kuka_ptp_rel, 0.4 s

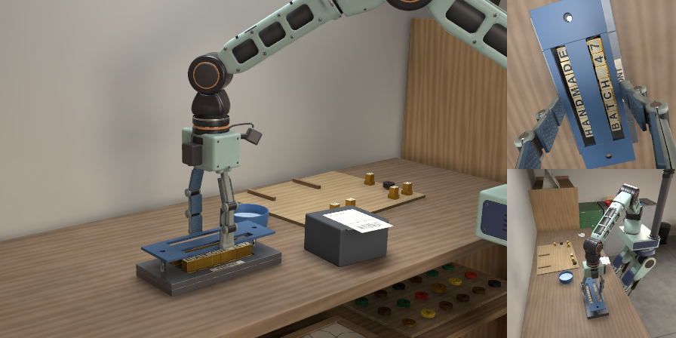R joints -56 53 -15 72 14 57 129, 445 453 876, 0 -1 -100, -100 -1 0, 79. Torso joints 353. Base. Camera -521 1166 1298, 74 -62 -25, -64 -77 2

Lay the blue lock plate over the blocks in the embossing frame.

PTP_REL {A1 0.08, A2 0.34, A3 0.09, A4 0.37, A5 0.09, A6 -0.70, A7 -0.14}
GRIP(69.1)
